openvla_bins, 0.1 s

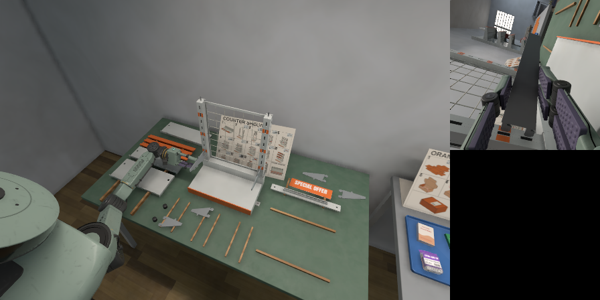R -167 68 1208, 91 28 -30, -10 87 48, 35. Base. Camera 1796, -2 -71 -70

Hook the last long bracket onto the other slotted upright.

129 127 129 128 127 127 50 128 128 128
